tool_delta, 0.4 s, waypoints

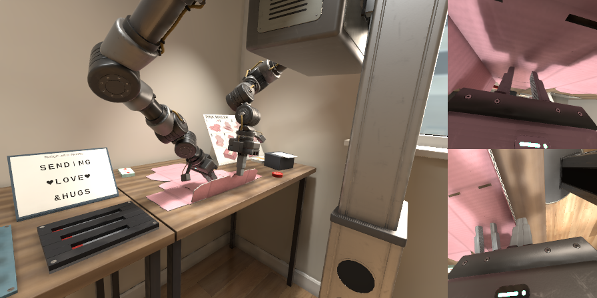R 71 225 736, -8 99 -11, 73 -1 -68, 0. L -30 280 790, 44 76 48, -73 -1 69, 34. Base. Camera 299, 1 19 98, 100 -5 0

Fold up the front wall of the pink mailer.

R501450507501500500500 L507498508501501500501 B500500500
